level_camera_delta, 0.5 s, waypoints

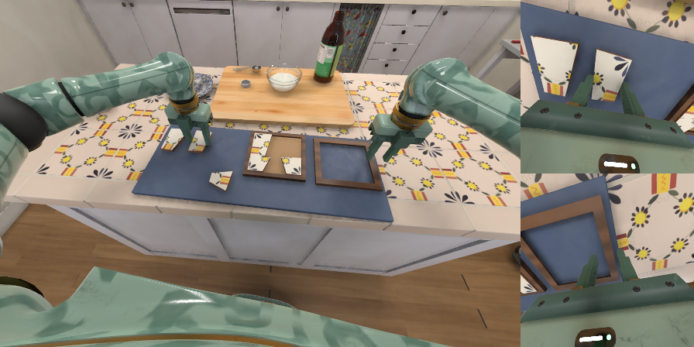R 325 408 350, 0 100 0, 99 0 -12, 36. L -193 435 440, 0 100 0, 99 0 -15, 48. Base. Head 11 54. Camera 1366, 0 81 58, 100 0 0

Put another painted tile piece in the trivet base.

R500500500 L516467498500499500486 B500500500 E499500
